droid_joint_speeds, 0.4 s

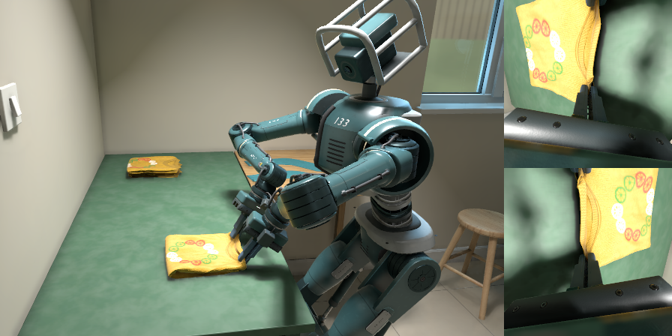R joints 72 24 -102 125 31 -85 2, 383 -17 28, 54 14 -83, 80 21 55, 3. L joints 88 38 -121 136 29 -75 16, 375 114 28, 56 -9 -83, -82 11 -56, 4. Torso joints 318. Base. Camera 515 1079 616, -15 -93 -33, -99 15 3

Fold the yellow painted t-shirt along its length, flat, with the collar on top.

[0.01, 0.00, 0.01, -0.02, 0.01, 0.01, -0.02, 0.84, 0.01, 0.00, 0.01, -0.01, 0.01, 0.01, -0.02, 0.84, 0.000, 0.000, 0.000, 0.000]
